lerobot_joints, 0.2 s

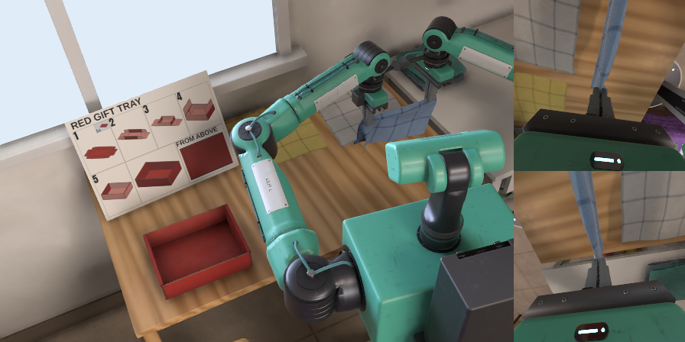R joints 98 45 -83 90 96 -102 -54, 634 -276 922, -1 0 -100, 99 17 0, 2. L joints 97 5 -81 77 94 -101 -7, 598 -76 923, 0 0 -100, -98 -18 0, 2. Torso joints 452. Base. Camera -546 412 2040, 68 -10 -72, -24 -97 -9
{"right_j1.pos": 97.8, "right_j2.pos": 45.2, "right_j3.pos": -83.4, "right_j4.pos": 89.8, "right_j5.pos": 95.7, "right_j6.pos": -102.1, "right_j7.pos": -54.2, "right_grip.pos": 2, "left_j1.pos": 96.9, "left_j2.pos": 5.2, "left_j3.pos": -80.9, "left_j4.pos": 77.2, "left_j5.pos": 94.4, "left_j6.pos": -100.6, "left_j7.pos": -6.5, "left_grip.pos": 2, "t1.pos": 451.7, "forward.pos": 0.0, "left.pos": 0.0, "turn_left.pos": 0.0}

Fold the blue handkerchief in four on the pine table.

{"right_j1.pos": 97.8, "right_j2.pos": 45.2, "right_j3.pos": -83.4, "right_j4.pos": 89.9, "right_j5.pos": 95.7, "right_j6.pos": -102.1, "right_j7.pos": -54.1, "right_grip.pos": 0, "left_j1.pos": 96.9, "left_j2.pos": 5.1, "left_j3.pos": -80.9, "left_j4.pos": 76.9, "left_j5.pos": 94.3, "left_j6.pos": -100.6, "left_j7.pos": -6.7, "left_grip.pos": 1, "t1.pos": 451.7, "forward.pos": 0.0, "left.pos": 0.0, "turn_left.pos": 0.0}
